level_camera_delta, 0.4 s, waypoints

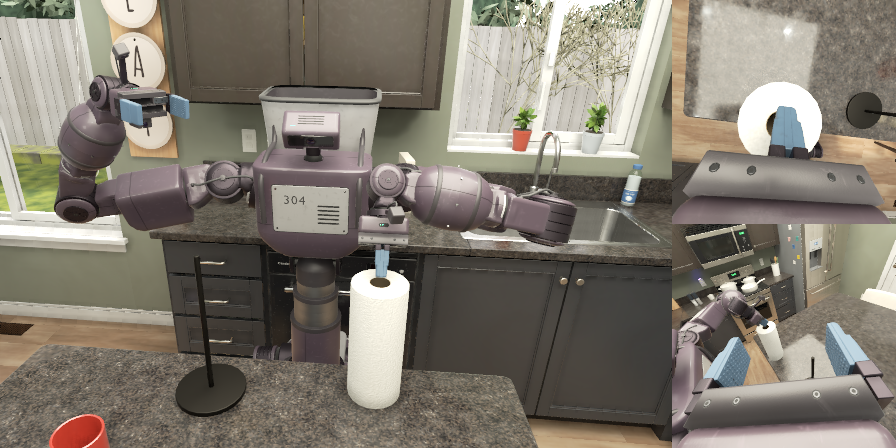R -341 140 891, 80 11 -59, -59 -1 -81, 94. L 95 415 757, -5 85 -52, -100 0 9, 0. Camera 1636, 1 39 92, 100 -2 0

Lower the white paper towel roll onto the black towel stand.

R500500500 L500514500500500500522
